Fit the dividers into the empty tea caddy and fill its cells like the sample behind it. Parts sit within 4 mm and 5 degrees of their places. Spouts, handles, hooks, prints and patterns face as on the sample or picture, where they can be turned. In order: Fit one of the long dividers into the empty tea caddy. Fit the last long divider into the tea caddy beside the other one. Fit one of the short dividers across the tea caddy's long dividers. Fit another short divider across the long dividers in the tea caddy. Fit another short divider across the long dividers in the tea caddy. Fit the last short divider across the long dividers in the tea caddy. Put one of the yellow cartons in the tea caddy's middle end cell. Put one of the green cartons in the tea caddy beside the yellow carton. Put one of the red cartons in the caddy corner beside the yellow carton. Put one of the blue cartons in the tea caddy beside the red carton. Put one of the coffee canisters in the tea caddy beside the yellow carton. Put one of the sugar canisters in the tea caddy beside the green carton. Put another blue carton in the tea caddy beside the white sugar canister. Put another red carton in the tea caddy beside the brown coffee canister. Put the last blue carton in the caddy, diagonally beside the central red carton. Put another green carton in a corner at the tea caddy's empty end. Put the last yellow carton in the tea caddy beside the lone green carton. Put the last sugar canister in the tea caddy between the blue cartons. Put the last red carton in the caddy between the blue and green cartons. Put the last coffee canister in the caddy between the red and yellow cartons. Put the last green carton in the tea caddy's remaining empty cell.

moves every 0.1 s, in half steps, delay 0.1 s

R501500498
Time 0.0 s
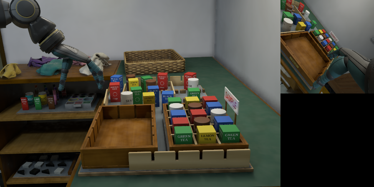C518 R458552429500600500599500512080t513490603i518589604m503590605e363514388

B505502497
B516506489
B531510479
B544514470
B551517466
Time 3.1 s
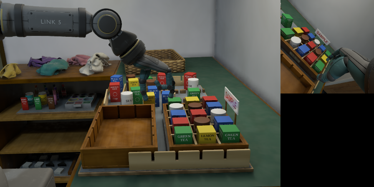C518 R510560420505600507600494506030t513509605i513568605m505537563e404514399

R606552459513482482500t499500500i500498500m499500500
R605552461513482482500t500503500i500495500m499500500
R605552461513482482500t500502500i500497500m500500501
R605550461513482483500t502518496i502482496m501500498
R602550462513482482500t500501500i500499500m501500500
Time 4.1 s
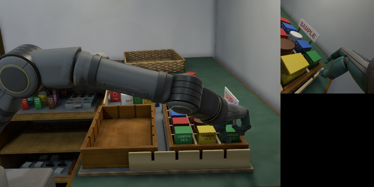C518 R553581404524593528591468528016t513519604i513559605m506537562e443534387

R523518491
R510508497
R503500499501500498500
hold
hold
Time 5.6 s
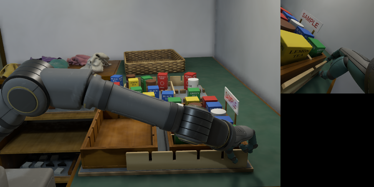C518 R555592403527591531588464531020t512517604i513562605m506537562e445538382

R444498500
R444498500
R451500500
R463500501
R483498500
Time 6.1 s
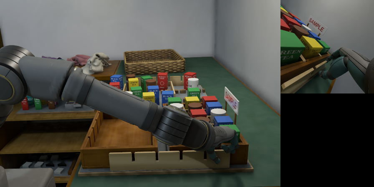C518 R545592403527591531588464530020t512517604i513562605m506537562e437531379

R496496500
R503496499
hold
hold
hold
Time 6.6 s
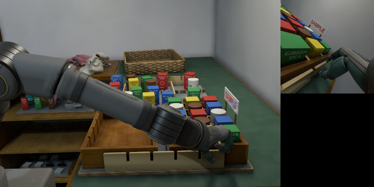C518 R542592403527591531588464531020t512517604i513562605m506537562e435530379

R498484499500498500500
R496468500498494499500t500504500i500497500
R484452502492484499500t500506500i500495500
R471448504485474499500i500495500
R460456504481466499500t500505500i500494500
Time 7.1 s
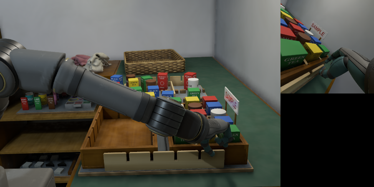C518 R541586404525592530586464536014t513521605i513559606m506537562e434528380

R454468504481460499500t500501500i500499500
R452480503481456499500t501509497i501490497m500500499
R452484503481454499500t500501500i500498500m499500500
R451486505480454501500t501508498i501491498
R451488505482454502500t502518494i503482493m500500498
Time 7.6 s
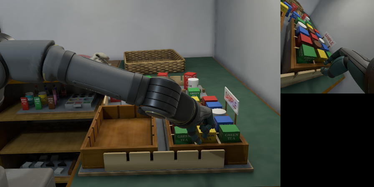C518 R531580404518596523570471565004t513527604i513551605m505537562e430525382

R451488505484454502500t499498501i499502501m500500501
R454488504484454502500t499494502
R453488506483454504500
R453490506485454505500
R451494505485454505500
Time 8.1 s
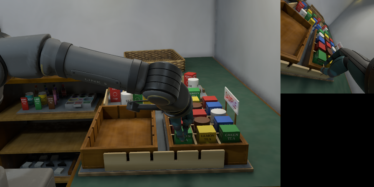C518 R520578406510598515544482588005t513527604i513552606m505537563e430525382

R454498504487454506500
R455512504489458506500
R460526504491462507500
R471538504493472506500
R482540502494482504500
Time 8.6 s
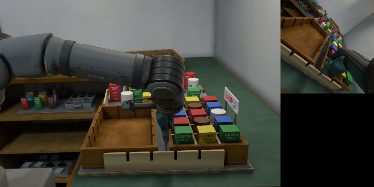C518 R510580407502600508515491599006t513526604i513552606m505537563e431526382

R493528502
R498514499
hold
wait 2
R500500500
R500502500
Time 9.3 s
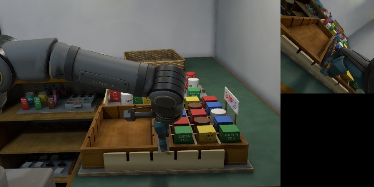C518 R509585407500600507509493599006t513526604i513552606m505537563e432526382

R500512500
R501522498t500503500i501496500
R501530498t500505500i501494500
R501532498502500501500i501494500
R501524498t500505500i501494499
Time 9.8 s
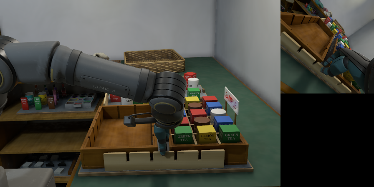C518 R509589407500600507509493599001t513529604i514549606m505537563e433527381

Rt500504500i501494499
Rt500501499i500497499
Rt500501499m500500498
hold
R500500500m500500498
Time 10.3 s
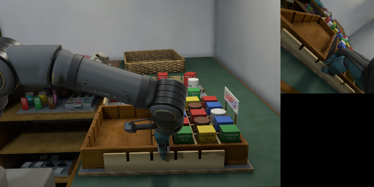C518 R509591407500600507510493599000t513530604i514545605m505537562e433528381

hold
hold
R500500500
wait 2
R500484500
R500464500
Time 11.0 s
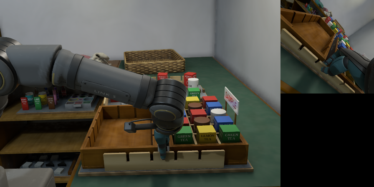C518 R509591407500600507509493599000t513530604i514546605m505537561e433528381

R500430500
R500402500500502500500
R495388507500508500500
R492392516498518499500
R485420528498530499500
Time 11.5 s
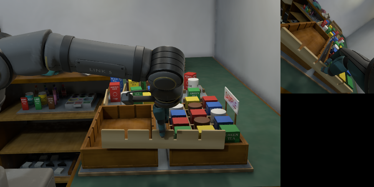C518 R508574407500600507512493599000t513530604i514546605m505537561e431525383

R482448536497540501500
R480476542499546502500
R479490543499548502500
R479500543500548500500
R479502543500548500500
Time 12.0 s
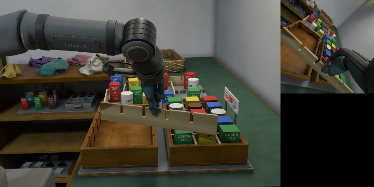C518 R505565416502600505542495591000t513530604i514546605m505537561e419518390

R479506543500548500500
R479506543500548500500
R479508543500548500500
R478508545500548500500
R479510543498548499500
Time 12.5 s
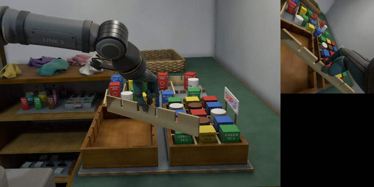C518 R500566425503600504571495570000t513530604i514546605m505537561e405515398

R479510543498548499500
R479510543501550498500
R480510546501550498500
R480510546501548498500
R481510544500548500500
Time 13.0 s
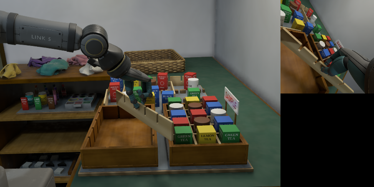C518 R496569435505600502591495540000t513530604i514546605m505537561e395514404

R479510543501548498500
R480510542501550498500e472512549
R480512542503548499500e473516558
R482514540503546499500e479518560
R486518531503536499500
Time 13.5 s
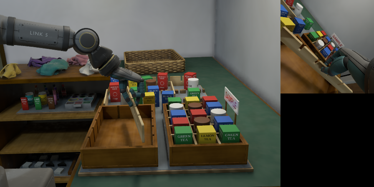C518 R491571445507600500600493506000t513530604i514546605m505537561e389516413

R492518521501524498500
R495514509500514500500
R499506504
hold
hold
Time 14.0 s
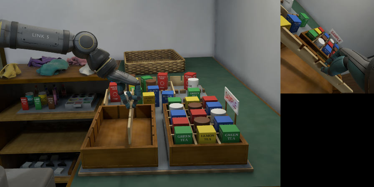C518 R490574449507600499599493491000t513530604i514546605m505537561e387519421

hold
hold
hold
R501498496
R502498494
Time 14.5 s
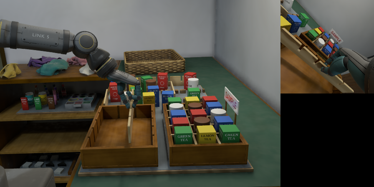C518 R490574449507600499599493491000t513530604i514546605m505537561e387519421

hold
hold
hold
R504506501497500501500
R505512504496500500500
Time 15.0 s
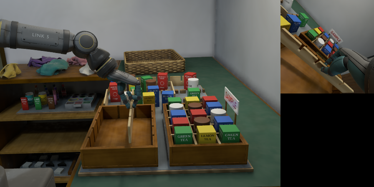C518 R490574448507600499599493491000t513530604i514546605m505537561e387519421

R506514502496500500500
R504514501
R503514499
R503516499
hold
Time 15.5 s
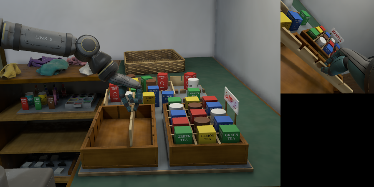C518 R490577449507600497599493491000t513530604i514546605m505537561e388519422

R501506498
hold
hold
hold
R501508498
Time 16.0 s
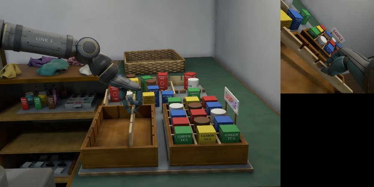C518 R490578449507600497599493491000t513530604i514546605m505537561e389519422

R501518498
R501526498
R501532498
R501534498
R501536498
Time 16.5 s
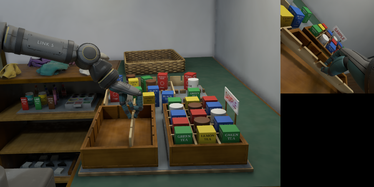C518 R490583449507600497599493491000t513530604i514546605m505537561e389520423

R501532498
R501528498i500499500m500500499
R501518498498500499500t500501500m500500499
Rt500499500i500501500m500500501
Rt500498500m500500501
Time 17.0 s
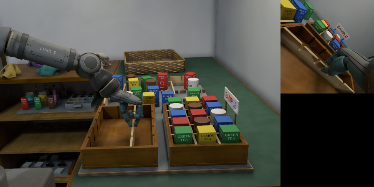C518 R490589449507600496599493491000t512530604i514546606m505537560e390521426

Rt500497500i500502500
Rt500497500i500503500
Rt500496500i499506500
Rt500498500m500500501
hold
hold
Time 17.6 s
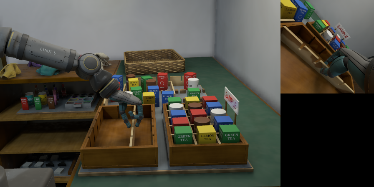C518 R490589449507600496599492491006t512525604i513551605m505537561e390521426

hold
hold
R503486499
R503468499
R501440498
R501422498
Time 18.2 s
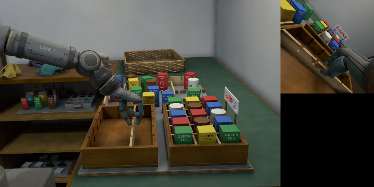C518 R490586449507600496599493491007t512525604i513552606m505537562e390521425

R501424498
R501440498
R501466498
R501484498
hold
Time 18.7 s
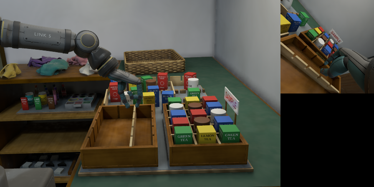C518 R490574449507600496599492491007t512525604i513552606m505537562e388519422

hold
hold
B500501500
B500506500
B500513500
B500520500
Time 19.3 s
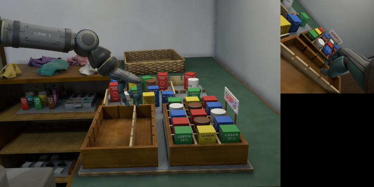C518 R490573450507600496599492491007t512525604i513552606m505537562e388519422

B500527500
B500533500
B500540500
B500545500
B500551500
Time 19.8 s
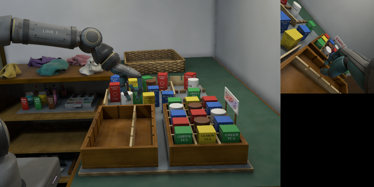C518 R491573467507600496599492491007t512525604i513552606m505537562e389519438

B500556500
B499560500
B499564500
B500567500
B500570500
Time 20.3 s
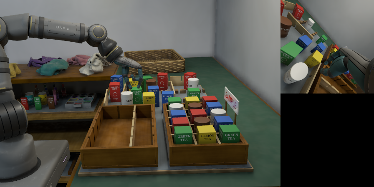C518 R491573498507600496599492491007t512525604i513552606m505537562e389519468

B500573500
B500574500
B500575500
B500575500
B499575500
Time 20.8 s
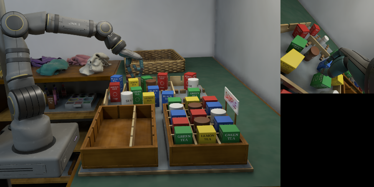C518 R493573537507600496599492491007t512525604i513552606m505537562e391519506

B499573500
B500571500
B500569500
B500566500
B500562500
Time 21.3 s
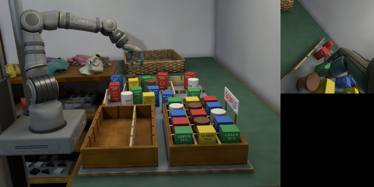C518 R494573575507600496599493491007t512525604i513552606m505537562e392519544

B500558500
B500554500
B500549500
B500543500
B500536500
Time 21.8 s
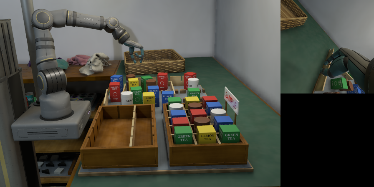C518 R495573604507600496599492491007t512525604i513552606m505537562e393519575

B500530500
B500524500
B500517500
B500510500
hold
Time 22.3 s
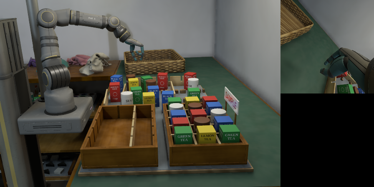C518 R495573617507600496599492491007t512525604i513552606m505537562e393519590

hold
hold
hold
R504500495500496500500
R508502490497490501500
R515504482495478502500
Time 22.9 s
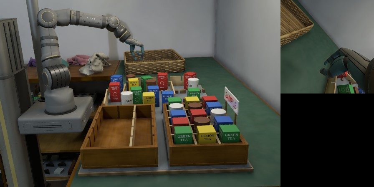C518 R495573618507600496599492491007t512525604i513552606m505537562e393519590

R522506476495468502500
R528508472494460504500
R529508468492456503500
R532508467492454505500
R532510467492454503500
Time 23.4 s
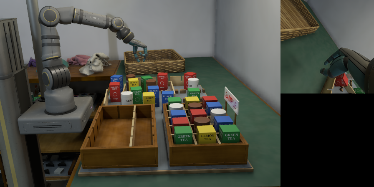C518 R500575613506600493599495515007t512525604i513552606m505537562e399516581

R532510467492456505500
R532510467492456505500
R530510467492454505500
R530510467493454506500
R530510467493454506500
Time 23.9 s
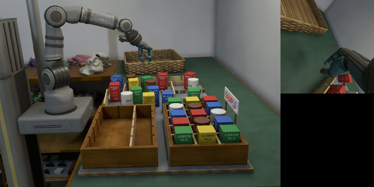C518 R506577606505599489588500547007t512525604i513552606m505537562e409514570

R531508469493454506500
R531508469491454507500
R531508469491454507500
R530508467493456508500
R530508467493456508500
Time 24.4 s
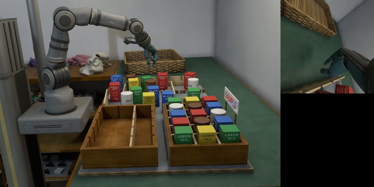C518 R512579599505599485567508574007t512525604i513552606m505537562e422517560

R530508467493456508500
R529510468492454510500
R531510469492456510500
R531510469492456510500
R529512470494458510500
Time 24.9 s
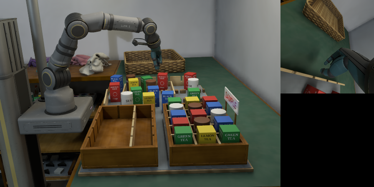C518 R519581592504598481538516591007t512525604i513552606m505537562e436525551

R526514471495460509500
R520516476495470507500
R515516484496478505500
R507512492
hold
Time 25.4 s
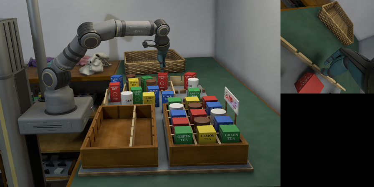C518 R524584586503597478512522597007t512525604i513552606m505537562e447535550

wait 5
R500498500
hold
hold
R498508495
R495518490
